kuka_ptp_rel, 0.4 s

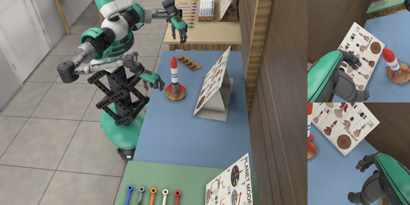R joints 125 82 -107 117 90 -59 11, 495 -287 249, 0 0 -100, 91 42 0, 59, tips 15 10 125, 23 83 126, 7 84 126, -10 40 66, -21 39 60. L joints 84 36 -43 117 67 -102 41, 473 75 351, -1 -2 -100, -91 41 0, 59, tips 15 -10 124, 24 -84 125, 6 -84 125, -10 -40 66, -21 -39 59. Torso joints 210. Base. Camera 1163 -1250 1193, -43 61 -67, 86 50 -10

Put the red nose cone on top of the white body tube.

END
